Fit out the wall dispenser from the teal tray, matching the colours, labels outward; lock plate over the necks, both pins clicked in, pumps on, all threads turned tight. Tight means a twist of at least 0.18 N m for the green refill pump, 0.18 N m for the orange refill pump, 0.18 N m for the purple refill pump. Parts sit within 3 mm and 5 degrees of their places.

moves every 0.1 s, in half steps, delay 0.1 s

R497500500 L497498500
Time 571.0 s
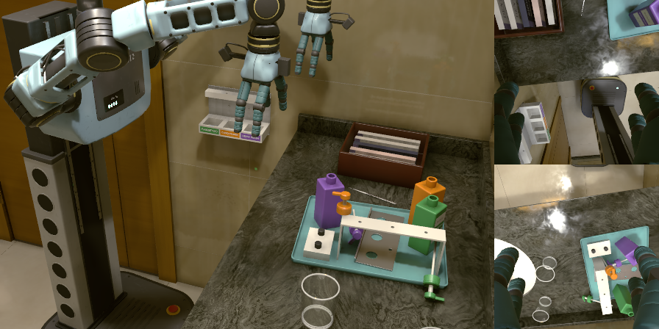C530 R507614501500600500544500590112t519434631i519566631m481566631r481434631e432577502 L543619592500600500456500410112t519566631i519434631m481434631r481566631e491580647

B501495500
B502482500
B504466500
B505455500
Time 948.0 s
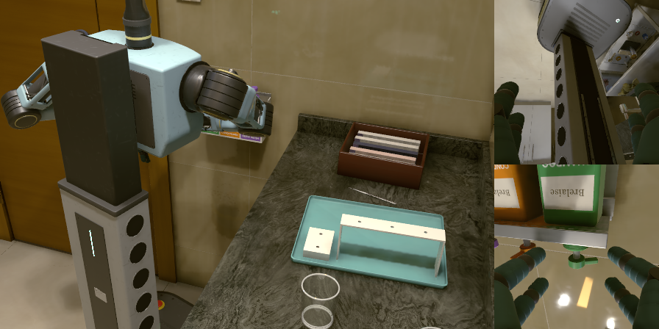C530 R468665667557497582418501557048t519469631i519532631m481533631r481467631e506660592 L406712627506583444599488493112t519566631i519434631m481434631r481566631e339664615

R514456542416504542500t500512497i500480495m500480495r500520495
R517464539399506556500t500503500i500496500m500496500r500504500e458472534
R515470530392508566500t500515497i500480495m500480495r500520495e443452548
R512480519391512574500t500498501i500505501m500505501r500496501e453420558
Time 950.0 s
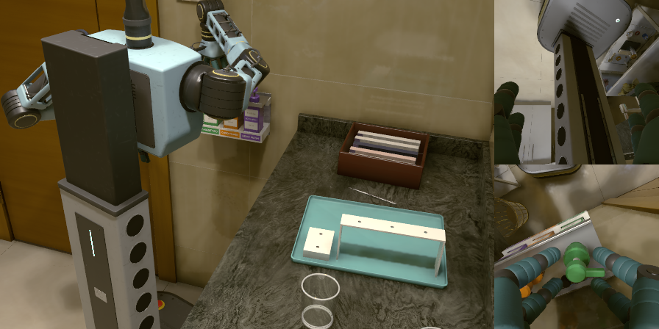C530 R473666673501600500428500569028t519478630i519522630m481521630r481479630e501631606 L406712627506583444599488493112t519566631i519434631m481434631r481566631e339664614

R500538497t500504499i500495499m500495499r500505499e510504499
R500526497t500510497i500486495m500486495r500514495
Rt500494502i500508503m500509503r500491503
Rt500494502i500509503m500510503r500490503
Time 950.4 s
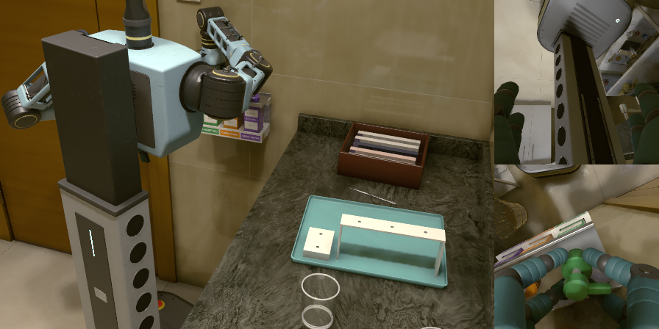C530 R473670673501600500428500569011t519485628i519513628m481512628r481487628e503632605 L406712627506583444599488493112t519566631i519434631m481434631r481566631e339664614

Rt500491503i500512504m500513504r500488504
Rt500496501i500506502m500507502r500493502
Rt500499501i500502501m500502501r500498501
Rt500506500i500494500m500494500r500506500
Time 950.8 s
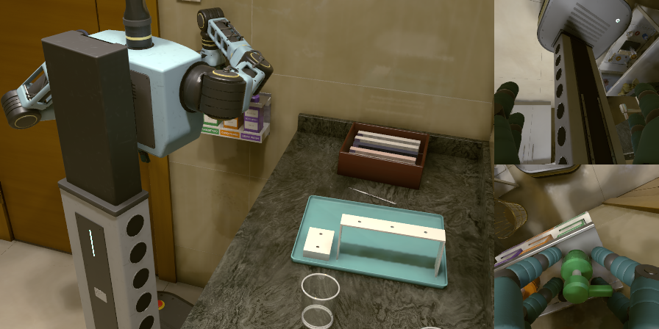C530 R473670673500600500428500569030t519477631i519523631m481524631r481477631e503632605 L406712627506583444599488493112t519566631i519434631m481434631r481566631e339664614

Rt500502500i500497499m500497499r500504499
Rt500506498i500490497m500490497r500511497
Rt500505500i500495500m500495500r500506500
hold
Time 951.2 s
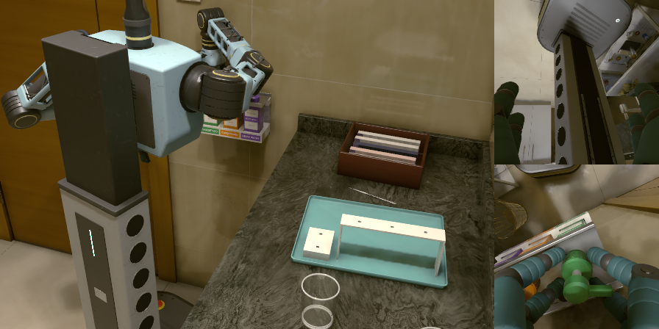C530 R473670673500600500428500569016t519483630i519515630m481516630r481485630e503632605 L406712627506583444599488493112t519566631i519434631m481434631r481566631e339664614

Rt500503501i500498501m500498501r500502501
Ri500499500r500501500
Rt500504498i500494497m500493497r500507497
Rt500506497i500490496m500490496r500510496
Rt500505498i500492497m500492497
Rt500505498i500491497m500492497r500509496
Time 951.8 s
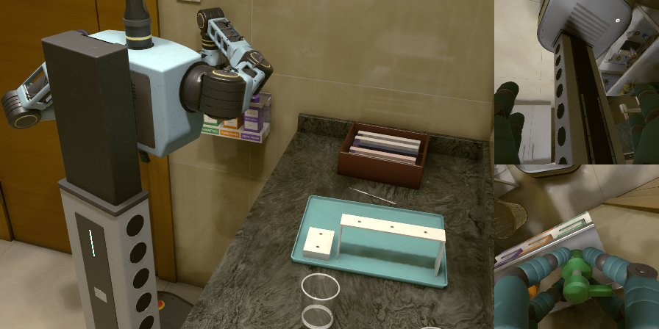C530 R473670673500600500428500569008t519488630i519512630m481513630r481488630e503632605 L406712627506583444599488493112t519566631i519434631m481434631r481566631e339664614

R500496497t500506498i500490496m500490496r500511495
R500494497
Rt500505498e498490504
R500494497500498500500
R500494497500486500500t500506497i500489495m500489495r500512495e504482502
R500496497500466500500i500488495m500488495r500513495e508476500
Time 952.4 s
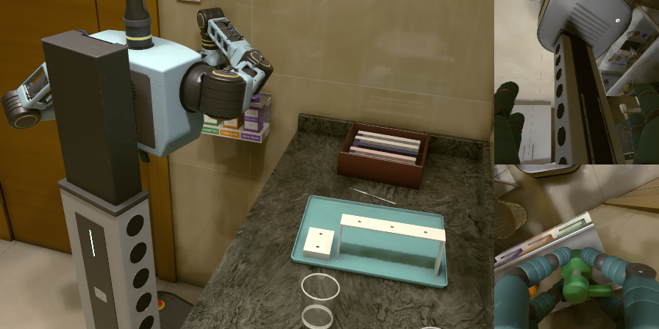C530 R473670673500600500427500569007t519489630i519511630m481512630r481489630e503631605 L406712627506583444599488493112t519566631i519434631m481434631r481566631e339664614

R500498497500428500500m500489495e516462499
R502498496499394501500
R502498496499370501500t499506498i500488495m500488495r500513494
R502498496499358501500t499507497i500486494m500487494r500515493e504478502
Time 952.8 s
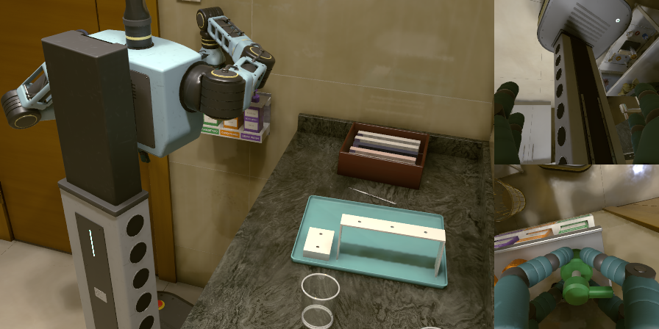C530 R473670673500600500407501537005t519489629i519511629m481511629r481489630e505626605 L406712627506583444599488493112t519566631i519434631m481434631r481566631e339664614

R500498497499354501500
R500500497500352500500
R500498497500352500500
R500498497501350501500
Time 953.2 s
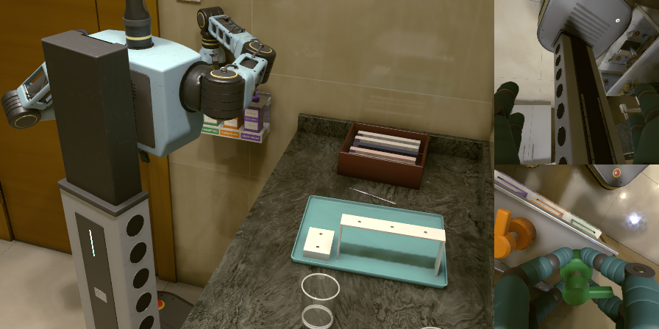C530 R473670673500600499408500462005t519489629i519510629m481511629r481489630e506624605 L406712627506583444599488493112t519566631i519434631m481434631r481566631e339664614

R500498497500350500500
R500498497500350500500
R500500497500350500500
R500500497500358500500e501492499
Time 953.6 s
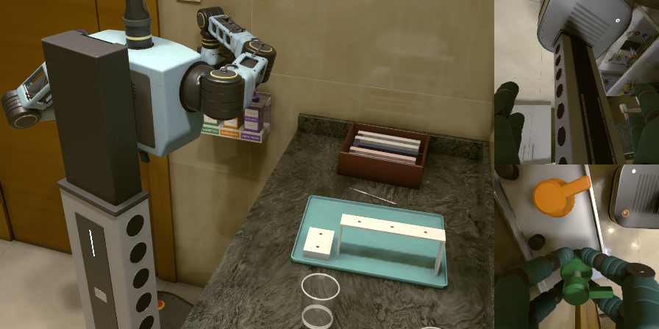C530 R473670673500600500472500404005t519489629i519510629m481511629r481489630e506624605 L406712627506583444599488493112t519566631i519434631m481434631r481566631e339664614

R502498496500394500500
R502498496
hold
Rt499505498i501490495m501490495r501513494
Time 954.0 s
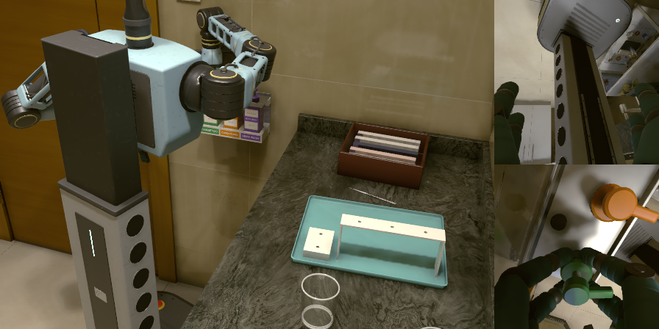C530 R473670673500600500517500401005t519489629i519510629m481511629r481489630e507623605 L406712627506583444599488493112t519566631i519434631m481434631r481566631e339664614

Rt499503499i501492497m501493497r501510496
hold
hold
R500500497
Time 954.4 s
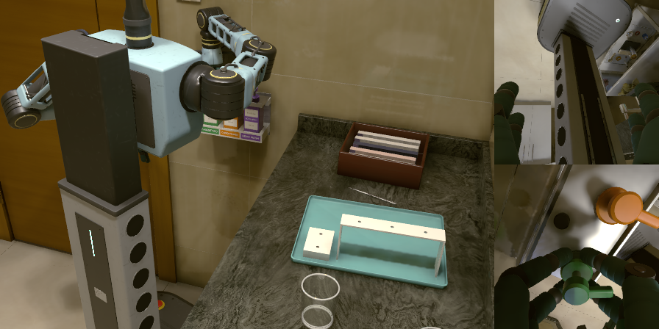C530 R473670673500600500518500402006t519489629i519511630m481511629r481489630e507623605 L406712627506583444599488493112t519566631i519434631m481434631r481566631e339664614

R500502497500502500500
R500506497
R500508497
hold
R500502497500502500500
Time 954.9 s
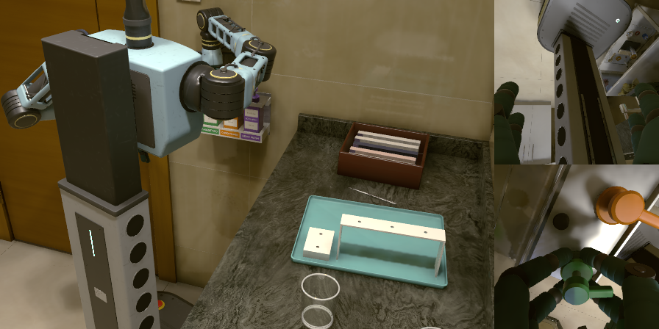C530 R473671673500600500517499401006t519489629i519511630m481511629r481489630e506623605 L406712627506583444599488493112t519566631i519434631m481434631r481566631e339664614

R500502497500512500500t500505498i501491496m501491496r501511495
R500502497500528500500t500506498i501489495m501489496r501513494
R501502499500566500500t500507497i501487494m501487495r501514493
R501502499500602500500t499507497i501486493m501487494r501515493
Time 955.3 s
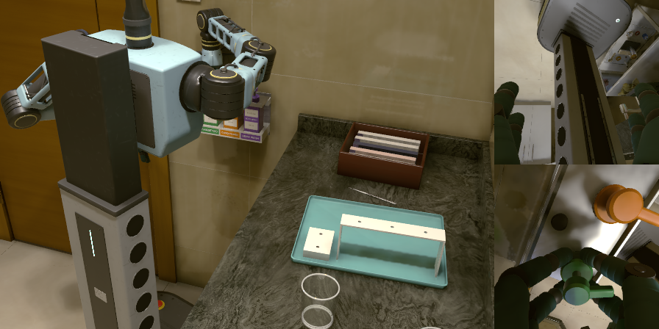C530 R473671673500600499504499400005t519489629i519511629m481511629r481490629e506624605 L406712627506583444599488493112t519566631i519434631m481434631r481566631e339664614

R500502497500632500500t499508497i501485493m501486494r501516493
R500502497500646500500i501485493m501486494r501516493e500504497
R500500497501652499500
R500500497501654499500
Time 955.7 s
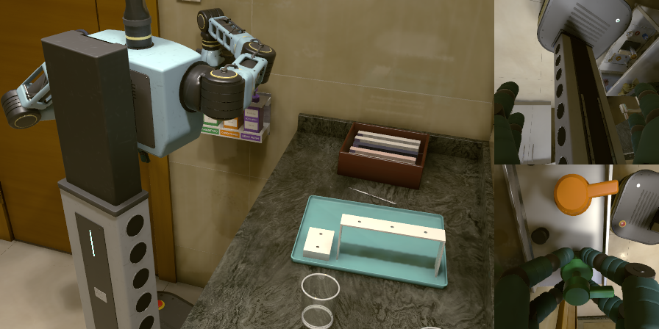C530 R473671673500600500438500421005t519490629i519510629m481511629r481490629e506625605 L406712627506583444599488493112t519566631i519434631m481434631r481566631e339664614

R500502497501654499500
R500502497500654500500
R500500497500654500500
R500500497500654500500e496502501
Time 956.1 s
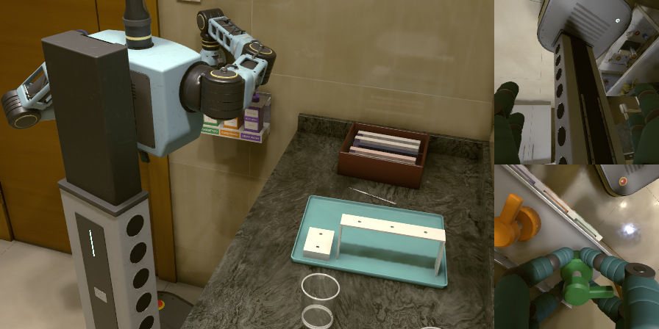C530 R473671673500600500400500491005t519490629i519510629m481511629r481490629e506626605 L406712627506583444599488493112t519566631i519434631m481434631r481566631e339664614

R500502497500652500500
R500502497500652500500
R500502497500652500500
R500500497500654500500
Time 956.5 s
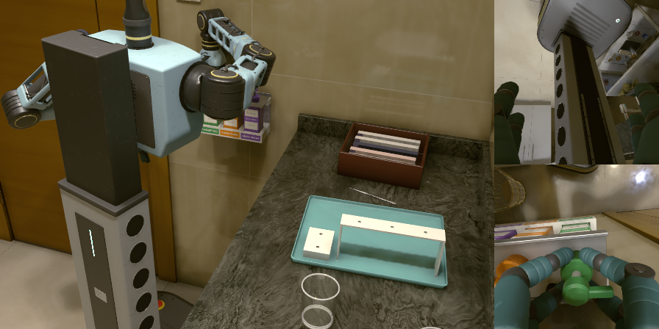C530 R473671673500600500425501566004t519490629i519510629m481511629r481490630e505627605 L406712626506583444599488493112t519566631i519434631m481434631r481566631e339664614

R500500497500654500500
R500500497501654499500e499506499
R500502497501654499500e501498499
R500502497501654499500
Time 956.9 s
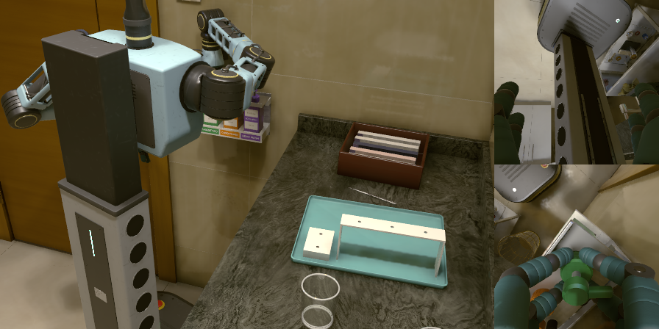C530 R473671673500600499487501599004t519490629i519510629m481511629r481490630e505628605 L406712627506583444599488493112t519566631i519434631m481434631r481566631e339664614

R500502497500654500500e501496499
R500500497501646501500
R500500497500608500500
R500500497500564500500
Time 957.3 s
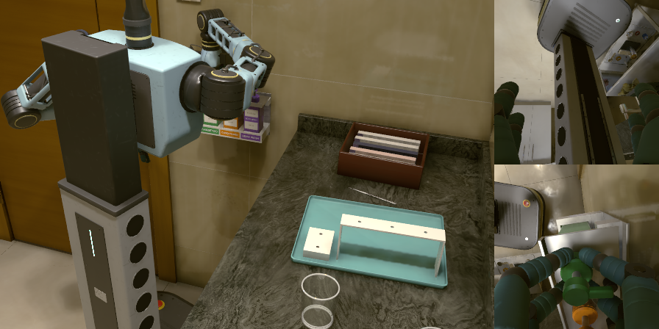C530 R473671673500600499567500575004t519490629i519510629m481511629r481490630e505628605 L406712627506583444599488493112t519566631i519434631m481434631r481566631e339664614

hold
hold
hold
hold
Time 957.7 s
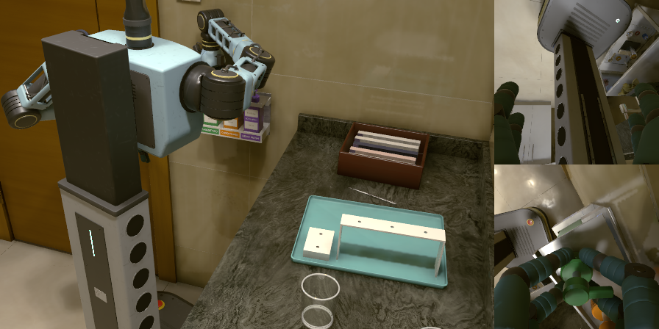C530 R473671673500600499575501566004t519490629i519510629m481511629r481490630e505628605 L406712627506583444599488493112t519566631i519434631m481434631r481566631e339664614

R502500496503498500500t500506498i501489495m501489495r501512494
R502498496503496500500t500502500i500496499m500496499r500504499
R502498496503492500500t500499500i500501500m500501500r500499500
R502498496501488499500t500497500i500503500m500503500r500497500
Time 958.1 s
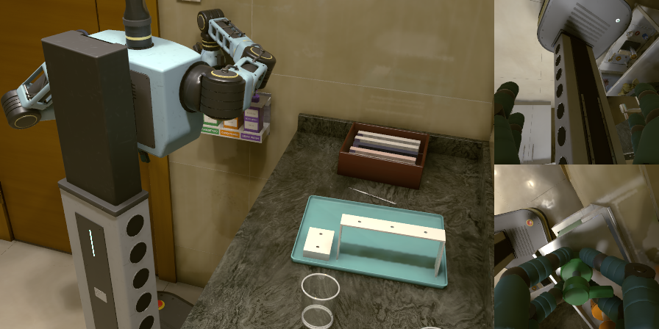C530 R473671673500600500574500567007t519489630i519512630m481512630r481489630e506628605 L406712627506583444599488493112t519566631i519434631m481434631r481566631e339664614

R502500496500482500500t500495500i500504500m500505500r500495500
R502500496500470500500t499491500i500508500m500509500r500491500
R502500496500436500500t499490501i500510501m500510501r500490501
R500498494500400500500t499493501i500510501m500506501r500493501
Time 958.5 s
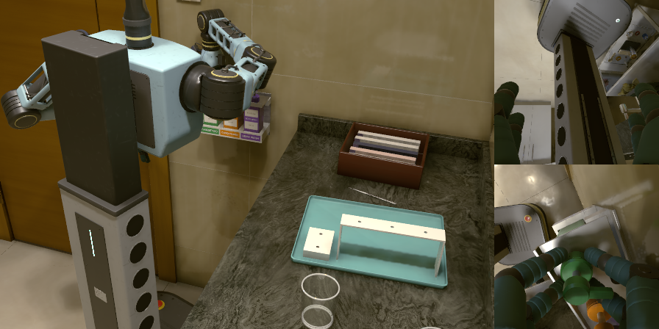C530 R473671673500600500558500582025t518479630i519520630m481521630r481480630e506628605 L406712627506583444599488493112t519566631i519434631m481434631r481566631e339664614

R499498496500372500500t500498501i500504501r500497501
R500498497500358500500i500500501
R500498497500350500500
R502498496500348500500e504488499
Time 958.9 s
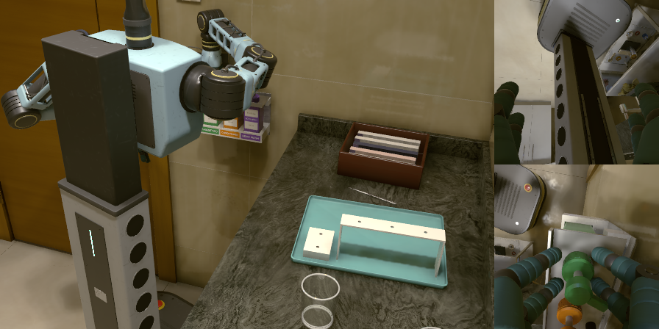C530 R473671673500600500498500600028t518478631i519522631m481522631r481478631e506628605 L406712627506583444599488493112t519566631i519434631m481434631r481566631e339664614

R502498496500348500500
R502500496500348500500
R500500497501348499500
R500500497501348499500
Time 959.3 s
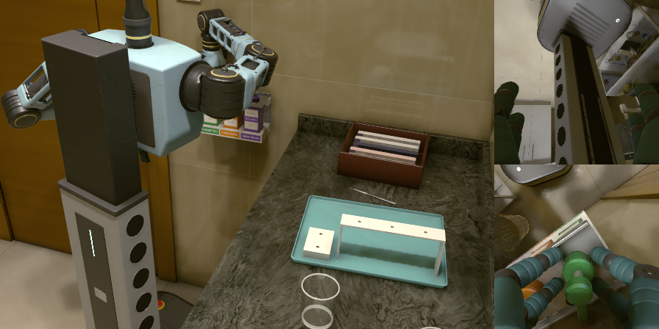C530 R473671673500600500426500567027t519479631i519522631m481522631r481478631e507626605 L406712626506583444599488493112t519566631i519434631m481434631r481566631e339664614

R500500497501348499500
R500498497499348499500e497486503
R500498497499348499500
R500498497499348499500
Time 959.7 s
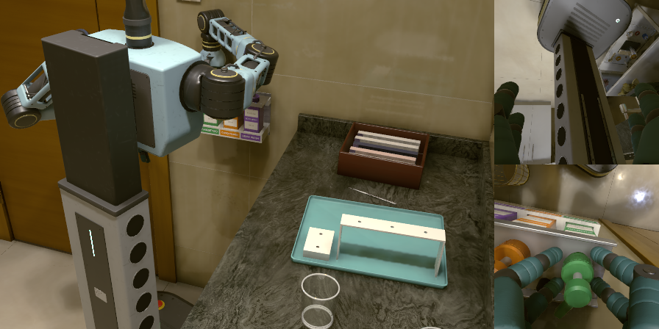C530 R473671673500600500400500493027t519479631i519521631m481522631r481478631e507625605 L406712627506583444599488493112t519566631i519434631m481434631r481566631e339664614

R500498497500348500500
R500500494500346500500
R502500496501346499500i500502500
R502500496501346499500i500503500e501488501
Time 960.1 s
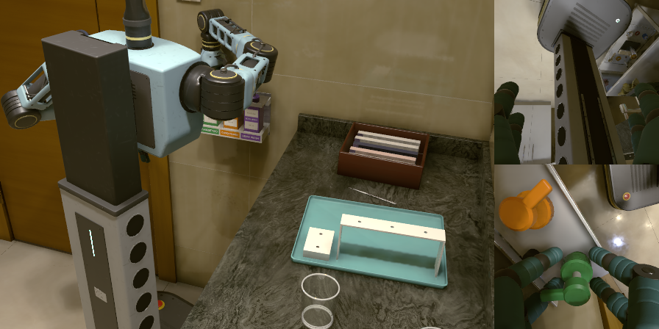C530 R473671673500600500436500423026t519478631i519521631m481522631r481478631e508624605 L406712626506583444599488493112t519566631i519434631m481434631r481566631e339664614

R501498499501348499500i500501500
R500498500500356500500
R500498500500394500500
R500498497500436500500
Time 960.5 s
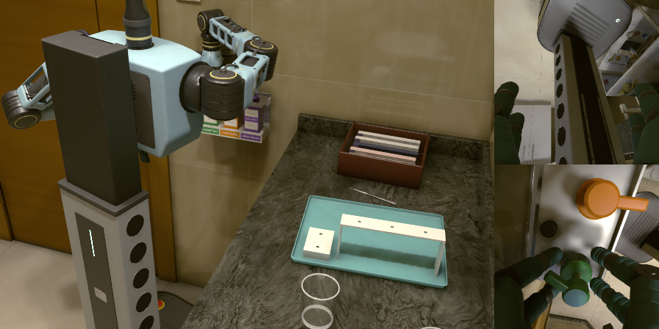C530 R473671673500600500511500401027t519478631i519522631m481522631r481478631e508623605 L406712627506583444599488493112t519566631i519434631m481434631r481566631e339664614

R500498497
hold
hold
hold
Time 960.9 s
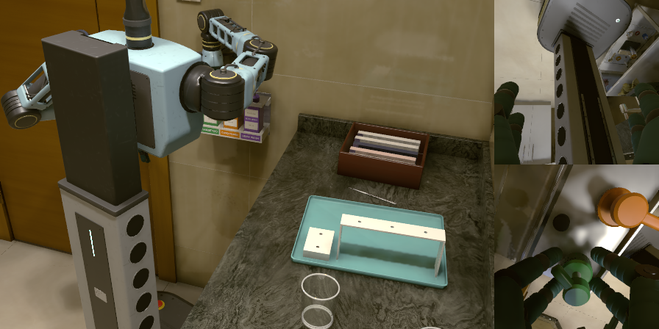C530 R473671673500600500519500402027t519478631i519522631m481521631r481478631e508623605 L406712627506583444599488493112t519566631i519434631m481434631r481566631e339664614

R500500497500502500500t500505500i500495500m500495500r500505500
R500500497500504500500m500491500
R500500497500508500500t500505500i500495500m500496500r500505500
R502498496500512500500t500505500i500495500m500496500r500505500
R502498496500518500500t500505500i500495500m500496500r500505500
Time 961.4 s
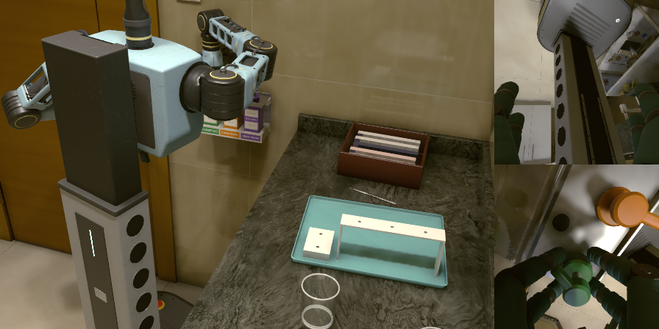C530 R473671673500600500516500401016t519484631i519516631m481516631r481483631e507623605 L406712627506583444599488493112t519566631i519434631m481434631r481566631e339664614

R502498496500530500500t500501500i500498500m500498500r500502500
R500498497500564500500t500503498i500494497m500493497r500508497
R500500497500600500500t500507497i500489495m500488495r500513495
R501500499500630500500i500489495r500513494
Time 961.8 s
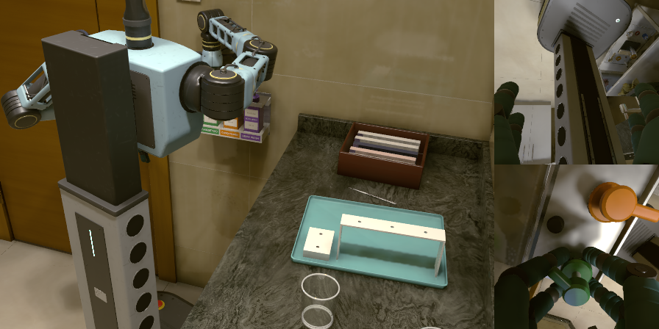C530 R473671673500600500488500401009t519487630i519512630m481513630r481487631e507623605 L406712627506583444599488493112t519566631i519434631m481434631r481566631e339664614

R503498497501644501500t500507497m500488495e501504499
R502498496501650501500t500507497i500488495m500486494r500513494
R502498496501652499500t500508497i500486494m500484493r500514494
R502498496500652500500t500508496i500485493m500483492r500515493
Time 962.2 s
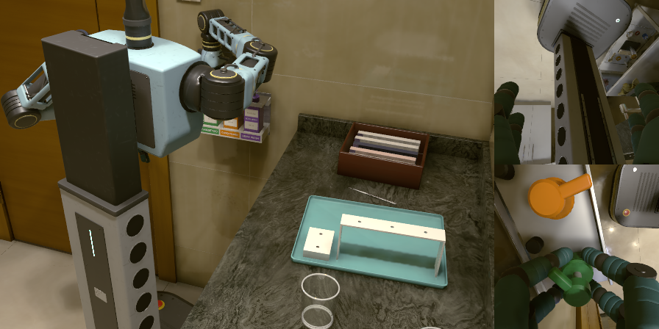C530 R473671673500600500422500437006t519489629i519511630m481512630r481488630e508624605 L406712627506583444599488493112t519566631i519434631m481434631r481566631e339664614

R500498497500652500500e494500503
R500498497501652501500m500484493
R502496496500654500500t499507497m500485493
R502496496500654500500m500486493
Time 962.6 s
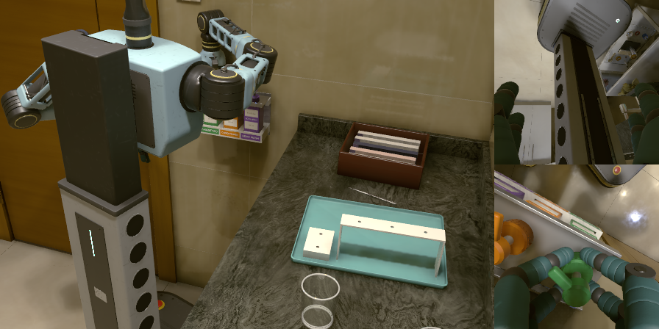C530 R473672673500600501401500513005t519490629i519511629m481511630r481489630e507625605 L406712627506583444599488493112t519566631i519434631m481434631r481566631e339664614

R502496496500654500500
R502498496501652501500
R502498496501652501500e499502501
R502498496501652501500
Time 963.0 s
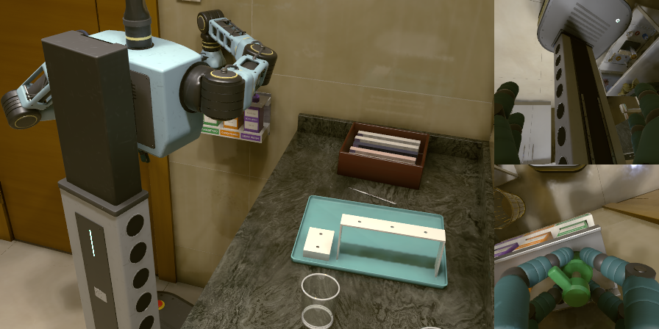C530 R473672673500600500441500581005t519490629i519511629m481511630r481489630e507627605 L406712627506583444599488493112t519566631i519434631m481434631r481566631e339664614

R502496496500652500500
R502496496500654500500
R500498497500654500500
R500498497501654501500
